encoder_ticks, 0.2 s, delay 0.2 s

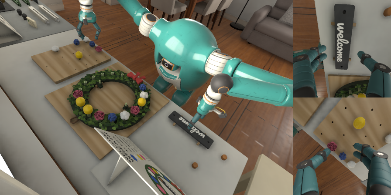R joints 116 122 -71 118 -68 95 -117, 380 -439 897, 1 1 -100, 79 -61 0, 58, tips 0 -38 146, 12 37 147, -12 37 146. L joints 139 114 -93 141 -72 89 55, 339 319 844, -1 0 -100, 100 2 -1, 80, tips 0 49 146, 12 -48 147, -12 -48 147. Torso joints 295. Base. Camera 855 368 1413, -57 -37 -74, -68 71 16
3373,3439,1245,3392,1272,3131,718,58,0,-38,146,12,37,147,-12,37,146,3626,3350,986,3652,1228,3056,2677,80,0,49,146,12,-48,147,-12,-48,147,295,0,0,2048

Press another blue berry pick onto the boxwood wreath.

3374,3578,1149,3410,1248,3079,591,58,0,-39,145,12,37,147,-12,37,146,3625,3349,985,3652,1226,3055,2678,80,0,49,146,12,-48,147,-12,-48,147,295,0,0,2048
